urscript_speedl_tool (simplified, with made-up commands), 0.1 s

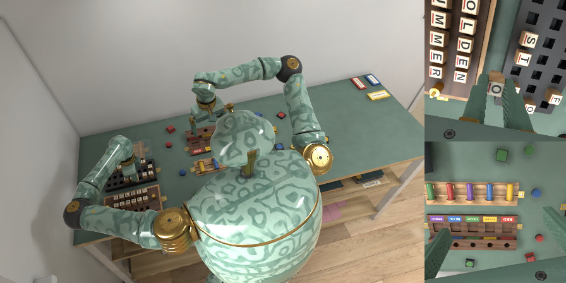R -64 820 742, 0 100 0, -89 0 -46, 110. L -400 1039 676, -1 100 1, -23 -1 97, 18. Base. Camera 1140, -5 77 63, 100 6 0

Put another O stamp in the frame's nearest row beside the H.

right: speedl(in_tool([0.000, 0.000, 0.000, 0.00, 0.00, 0.00]), a=5)
right: rq_move(0)
left: speedl(in_tool([0.091, -0.215, -0.001, 0.00, 0.00, 0.00]), a=5)
left: rq_move(227)
set_base([0.000, 0.000, 0.00])
